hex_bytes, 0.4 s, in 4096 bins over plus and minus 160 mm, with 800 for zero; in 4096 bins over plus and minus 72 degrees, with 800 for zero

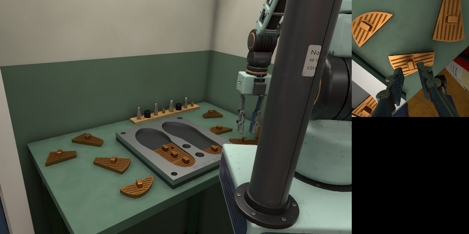R 258 364 799, 0 100 -1, 99 0 11, 28. Base. Camera 1284, 2 39 92, 100 -5 0

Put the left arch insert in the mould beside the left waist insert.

7FE80985C800800800CB2800800800
